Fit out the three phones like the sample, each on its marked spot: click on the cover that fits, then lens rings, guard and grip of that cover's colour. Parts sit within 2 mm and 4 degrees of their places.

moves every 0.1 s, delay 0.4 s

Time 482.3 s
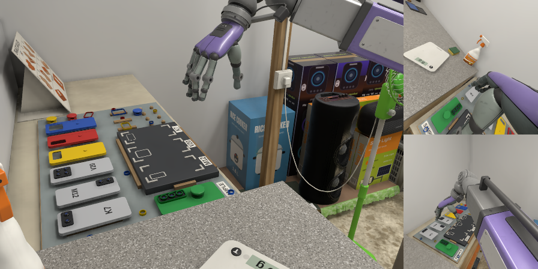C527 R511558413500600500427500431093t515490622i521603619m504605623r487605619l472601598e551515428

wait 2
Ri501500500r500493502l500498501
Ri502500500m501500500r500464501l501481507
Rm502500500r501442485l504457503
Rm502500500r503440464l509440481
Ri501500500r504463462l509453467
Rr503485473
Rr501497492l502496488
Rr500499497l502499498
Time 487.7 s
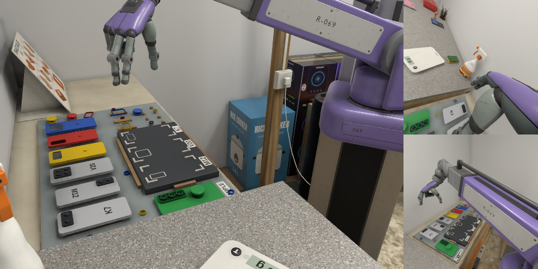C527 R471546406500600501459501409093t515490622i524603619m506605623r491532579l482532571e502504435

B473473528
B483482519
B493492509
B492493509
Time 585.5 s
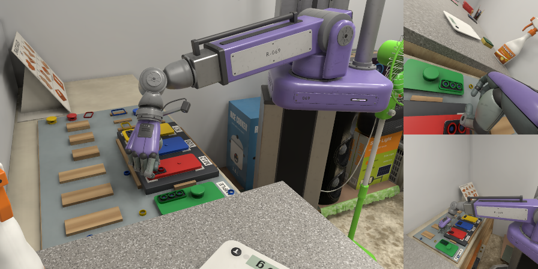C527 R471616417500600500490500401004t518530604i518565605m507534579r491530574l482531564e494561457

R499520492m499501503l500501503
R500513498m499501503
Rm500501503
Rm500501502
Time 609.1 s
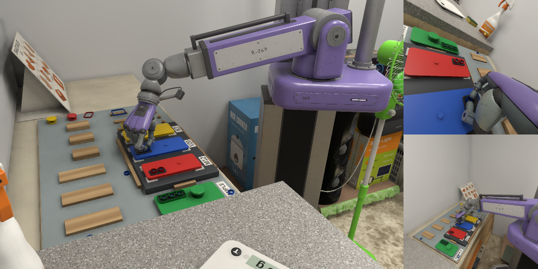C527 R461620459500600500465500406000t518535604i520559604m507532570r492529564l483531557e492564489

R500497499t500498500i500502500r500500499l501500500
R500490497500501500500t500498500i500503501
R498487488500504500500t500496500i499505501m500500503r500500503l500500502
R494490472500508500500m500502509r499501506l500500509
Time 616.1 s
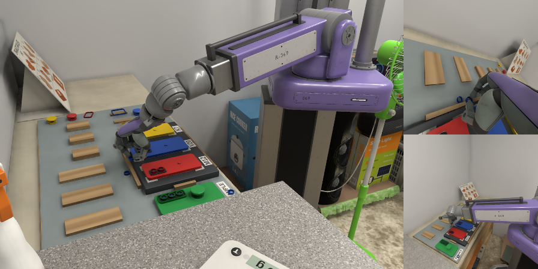C527 R455617444500600499410500543000t518535605i519559604m507532572r492529566l483531559e504562448

R501502502501501500500
hold
hold
hold
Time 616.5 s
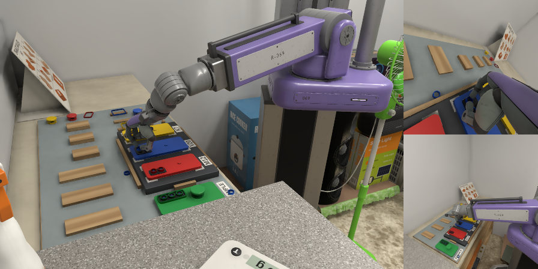C527 R458618456500600500418500558000t518535605i519559604m507532572r492529566l483531559e505562455

hold
hold
R500500499
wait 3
R501501501
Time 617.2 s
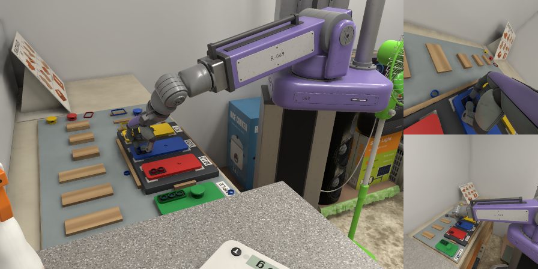C527 R458619457500600500419500558000t518535605i519559604m507532572r492529566l483531559e505563455

R501503501
R501504501
R500503500
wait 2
R500503500t500505497i501493496r500500497l501500500
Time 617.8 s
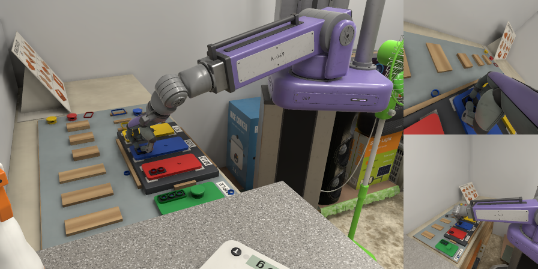C527 R458619457500600500419500558000t518535605i519559604m507532572r492529566l483531559e505564455

R500505500i501492496m500500499l501500499
R500505500m500500498
R500505499
hold
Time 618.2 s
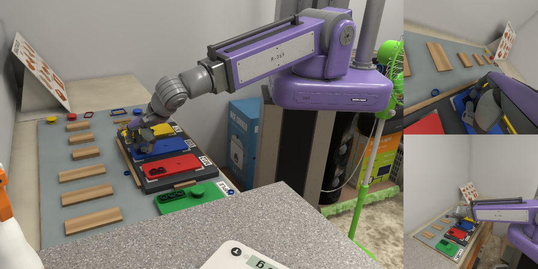C527 R458620457500600500419499558000t518535604i519559604m507532572r492529566l483531559e505564455

Rt500505497
R500502500r499500498
R500498500
hold
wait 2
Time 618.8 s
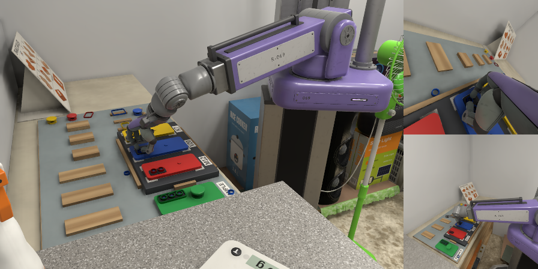C527 R458620457499600500419499558000t518535604i519559604m507532571r492529565l483531557e505565455

Rt500503498i501496498r500500499l501500500
Rt500500499i500500499r501500500l501500500
R501500500t500499500i500501500r499500500l500500501
R501500499r499500500l500500501
R502493498500501500500t500498500i500502500
R505487494500502500500t500498500i499502501
R515488483499505500500t500495500i499505501m500500503r500500502l500500502
R526494471499508500500t500497500m500502506r500500505l500500505
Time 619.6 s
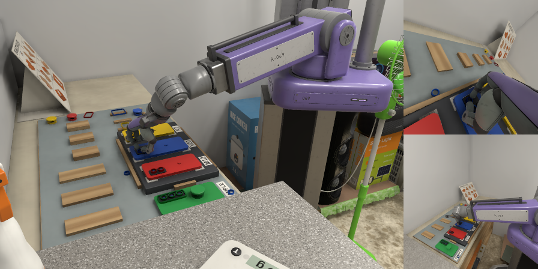C527 R458620457500600500419500558000t517535604i519559604m507532570r492529565l483531557e505564455

R535499463500511500500m500501506r500502509l500501509
R540501460500512499500m500503511l500501505
R544502462500512499500r500502506
R546502464500512499500m500502507r499501504l500501506
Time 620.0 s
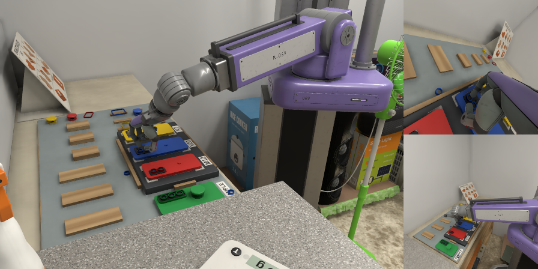C527 R462616453500600500422500562002t517531605i518563605m507532572r492529566l482531558e507561452

R548501467500511499500
R550501470500511499500m499501503
R552501474499511499500
R553502477499511499500m500501501
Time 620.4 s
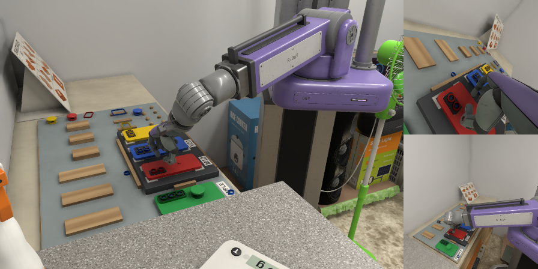C527 R478617438499600500433499574005t517530604i518565605m507535583r492531576l482532565e517562438

R554502480500511499500
R554503483500511498500
R547510487500509498500
R536517491500507498500
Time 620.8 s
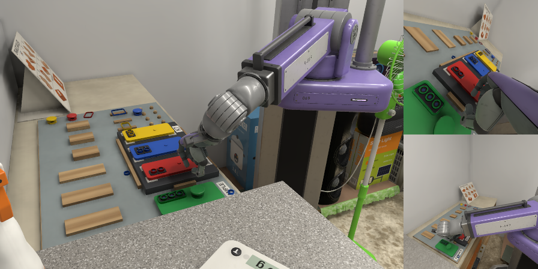C527 R498617426499600500445499583006t517530604i518565605m506536586r491531578l482532570e530562425

R521520495500504499500
R508518498499502499500
R501512500
hold
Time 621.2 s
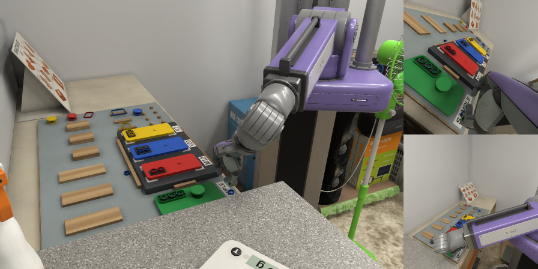C527 R518620420499600500456499590006t517530604i518565605m507536586r491531578l482532570e544563418

hold
hold
R500503500
R500506501
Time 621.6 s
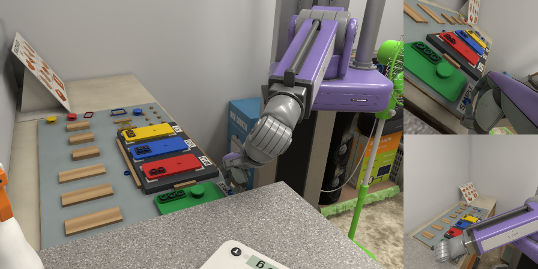C527 R521626419500600500459500591006t517530604i518565605m507536586r491531578l482532570e547569416

R500507501
R500505501
hold
R499500500
hold
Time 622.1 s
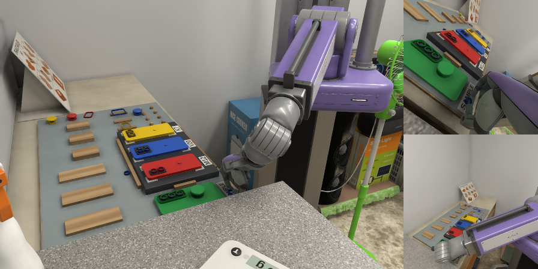C527 R521628419500600500459500591006t517530604i518565605m507536586r491531578l482532570e547570416

hold
hold
Rt500504499i500496499
Rt500505500i501495499
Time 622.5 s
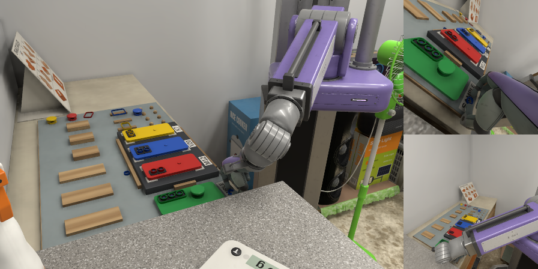C527 R521629419500600500459500591006t517530604i518565605m507536586r491531578l482532570e547571417

Ri501495499
Ri501495499
Rt500498499i500499499
Rt500501498i500498499m500499498r501499497l501500499
Ri500498499m500498496r501499496l501499496
Rt501504498i501496498m500498496
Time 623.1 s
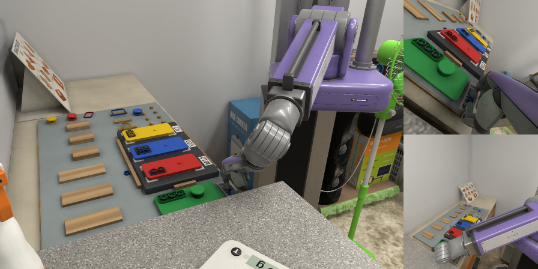C527 R521629419500600500459500591000t517534604i519561604m507536586r491531578l482532570e547571416

R500497500i501496498m500498496r500499496l501499496
R500491500m500498496r500499496l501500496
R497482499500498500500t500503498m500499496r500499496l501500496
R491473498500495500500t499503498m500499496r500499496l501500497
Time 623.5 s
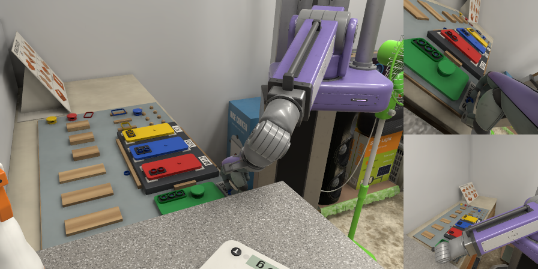C527 R521629419500600500459500591000t517534604i519559604m507536585r492531577l483532568e547571416

R481472495500490500500m500499496r500499496l500500497
R471478493500484500500m500499496r500499496
R464487492500480500500
R461494492500479501500m500500497r500500497
